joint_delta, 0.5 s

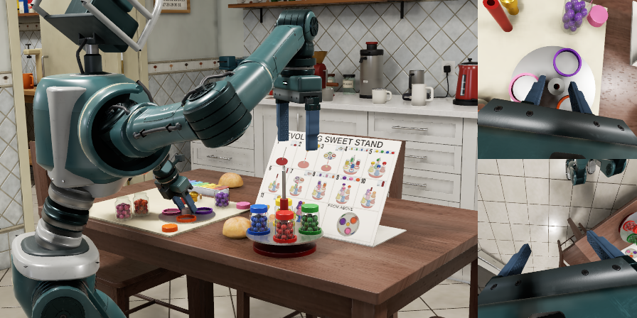R joints 130 76 -98 113 -67 115 -139, 339 -362 370, -1 0 -100, 0 100 0, 110. L joints 93 94 -130 117 31 -44 -100, 376 483 36, 50 23 -84, 43 -90 0, 46. Torso joints 364. Base. Camera -233 -1522 575, 36 92 -18, 93 -37 -2

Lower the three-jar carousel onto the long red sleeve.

L500500500500501500499475 B500500500
